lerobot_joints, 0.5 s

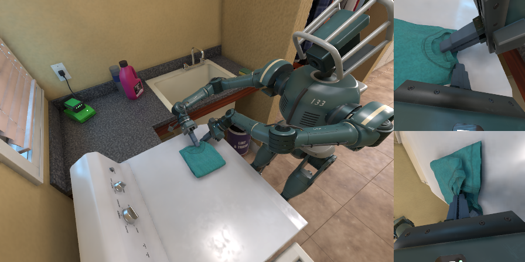R joints 58 50 -55 76 -60 79 13, 518 -209 973, -3 80 -60, 2 -60 -80, 2. L joints 91 -21 -111 76 -137 69 100, 473 -230 954, 74 -22 -64, -29 -96 0, 0. Torso joints 415. Base. Camera 761 340 1686, -29 -64 -71, -87 48 -8
{"right_j1.pos": 58.1, "right_j2.pos": 50.0, "right_j3.pos": -55.5, "right_j4.pos": 75.9, "right_j5.pos": -60.2, "right_j6.pos": 78.8, "right_j7.pos": 13.2, "right_grip.pos": 2, "left_j1.pos": 91.4, "left_j2.pos": -21.5, "left_j3.pos": -110.9, "left_j4.pos": 76.2, "left_j5.pos": -137.3, "left_j6.pos": 69.2, "left_j7.pos": 99.6, "left_grip.pos": 0, "t1.pos": 414.6, "forward.pos": 0.0, "left.pos": 0.0, "turn_left.pos": 0.0}

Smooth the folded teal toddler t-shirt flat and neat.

{"right_j1.pos": 58.3, "right_j2.pos": 50.5, "right_j3.pos": -54.1, "right_j4.pos": 75.4, "right_j5.pos": -58.1, "right_j6.pos": 79.6, "right_j7.pos": 13.3, "right_grip.pos": 0, "left_j1.pos": 91.1, "left_j2.pos": -21.6, "left_j3.pos": -111.2, "left_j4.pos": 75.6, "left_j5.pos": -137.0, "left_j6.pos": 68.8, "left_j7.pos": 99.3, "left_grip.pos": 0, "t1.pos": 414.3, "forward.pos": 0.0, "left.pos": 0.0, "turn_left.pos": 0.0}
